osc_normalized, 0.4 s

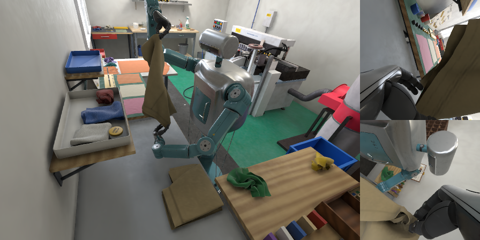R 377 -113 671, 49 67 -56, -82 58 -3, 0, tips 16 36 125, 21 50 126, 4 51 126. L 374 -19 135, -77 -59 24, -43 75 50, 59, tips 15 -10 125, 21 -84 125, 4 -84 125. Base. Camera 667 834 860, -35 -73 -59, -92 38 7

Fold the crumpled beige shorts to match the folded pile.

[0.000, 0.000, 0.000, 0.000, 0.000, 0.000, 1.00, 0.000, 0.000, 0.000, 0.000, 0.000, 0.000, 0.000, 0.000, 0.000, 0.000, 0.000, 0.000, 0.000, 0.000, 0.000, -0.24, 0.000, 0.000, 0.000, 0.000, 0.000, 0.000, 0.000, 0.000, 0.000, 0.000, 0.000, 0.000]
